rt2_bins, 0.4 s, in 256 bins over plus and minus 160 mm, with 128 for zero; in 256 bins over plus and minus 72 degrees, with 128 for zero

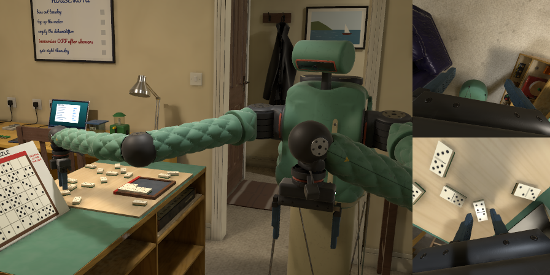R 363 -1005 53, 0 1 -100, 58 82 0, 39. L 873 53 242, 0 0 -100, 0 -100 0, 110. Base. Camera 1747 163 652, -91 -35 -22, -36 93 1

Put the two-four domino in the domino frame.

0 130 127 125 128 128 127 165 128 128 128 128 128 128 0 128 128 128
